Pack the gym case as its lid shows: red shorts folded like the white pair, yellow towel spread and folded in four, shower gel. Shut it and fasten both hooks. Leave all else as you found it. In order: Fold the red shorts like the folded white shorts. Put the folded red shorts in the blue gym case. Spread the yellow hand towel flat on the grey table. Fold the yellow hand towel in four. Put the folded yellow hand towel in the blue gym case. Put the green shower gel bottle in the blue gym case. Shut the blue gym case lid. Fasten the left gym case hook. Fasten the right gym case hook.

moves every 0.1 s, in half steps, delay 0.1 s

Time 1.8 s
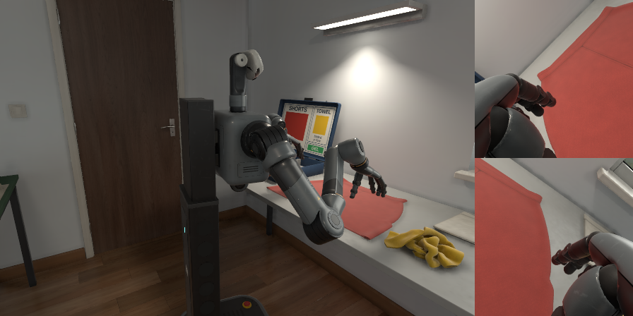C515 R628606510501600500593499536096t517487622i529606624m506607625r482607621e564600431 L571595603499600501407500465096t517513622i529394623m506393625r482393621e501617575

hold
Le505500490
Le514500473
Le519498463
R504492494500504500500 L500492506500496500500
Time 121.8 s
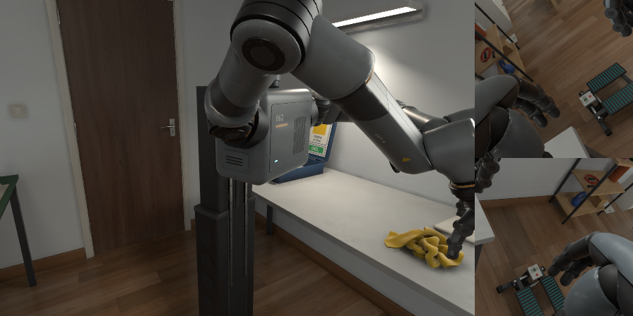C515 R617576363488599509591514462063t517507624i527586625m506586625r484587621e522485342 L646577403488599509442486580064t517493624i527413625m506413625r484413621e635526509

B501500581
L498498502 B502500583
B502500585
R500500502 B502500586
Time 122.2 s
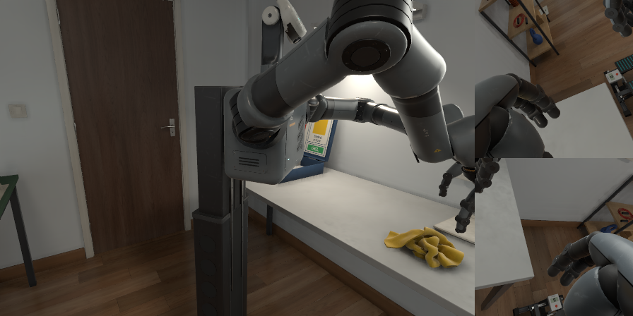C515 R636576387486599507597514482063t517507624i527586625m506586625r484587621e544485345 L656577432486599506426486566064t517493624i527413625m506413625r484413621e624526530

B502500586
B502500585
B502500583
B502500583
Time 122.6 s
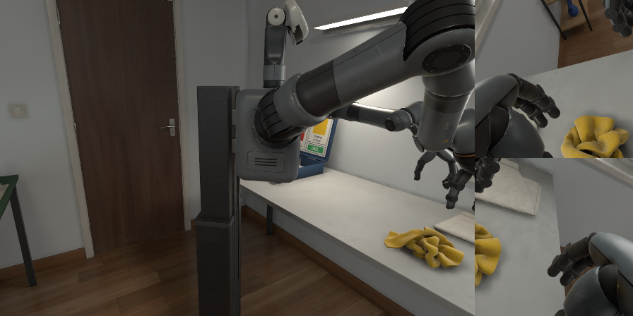C515 R652576421485599503599515508063t517507624i527586625m506586625r484587621e573485356 L660577469485599503412486545064t517493624i527413625m506413625r484413621e603526556

B501500581
B501500579
B502500576
B502500573
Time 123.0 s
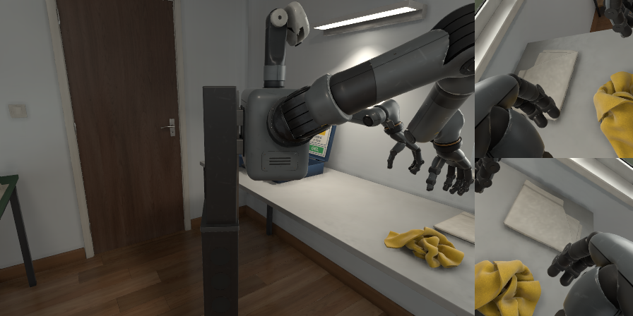C515 R657576454485599499594515531063t517507624i527586625m506586625r484587621e597485373 L654577503485599499404486522064t517493624i527413625m506413625r484413621e578526574

B501500568
B501500563
B502500558
R500498498 B502500553
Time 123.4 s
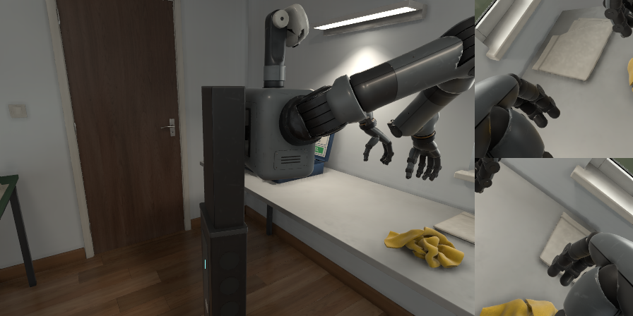C515 R656576483485599496586515550063t517507624i527586625m506586625r484587621e614485392 L642577530486599496401486502064t517493624i527413625m506413625r484413621e553526584

L502500498 B501500549
B501500543
B501500537
B500500530
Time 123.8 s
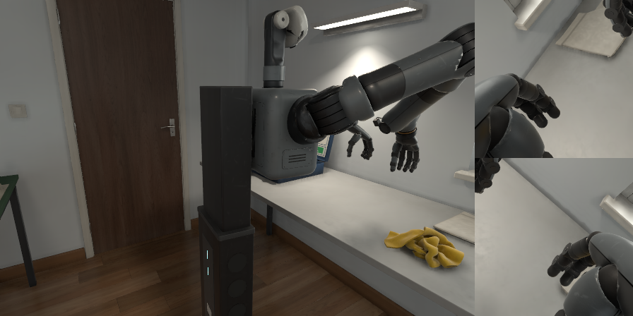C515 R652576503486599494578515561063t517507624i527586625m506586625r484587621e624485408 L632577548486599494402486488064t517493624i527413625m506413625r484413621e535526589

R500500496 B500500524
B501500518
R500500496 L502500496 B501500511
B500500505
